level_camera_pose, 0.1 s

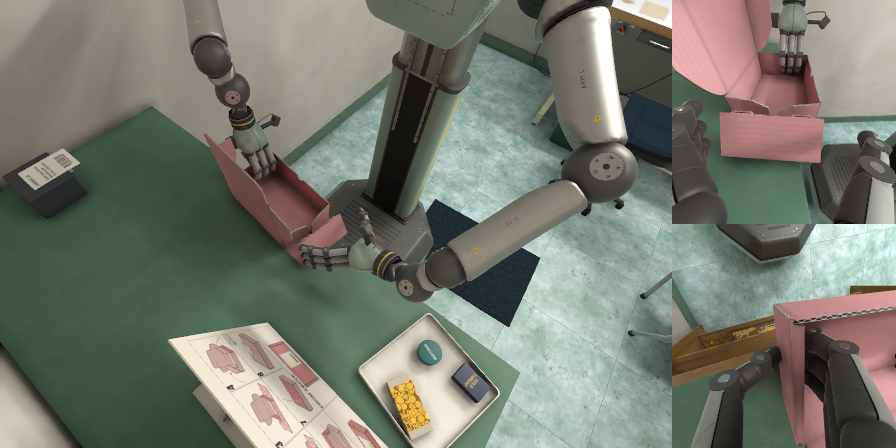R -157 765 661, 17 97 -16, 67 -23 -70, 3, tips 0 -10 142, 23 11 146, 0 11 146, -23 11 146. L 40 722 447, -69 30 66, 70 3 71, 126, tips 0 90 136, 23 -89 137, 0 -90 137, -23 -89 137. Base. Camera 1577, 6 84 54, 100 -7 0
R461691415517597484567477430003t500500500i500500500m500500500r500500500 L510680362431530566570503571126t500500500i500500500m500500500r500500500 B500500500

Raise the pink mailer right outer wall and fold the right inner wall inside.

R461691415517597484567476430000t500515493i500488495m500488495r500486494 L513670367432533566570501572126t500488508i500512508m500512508r500512508
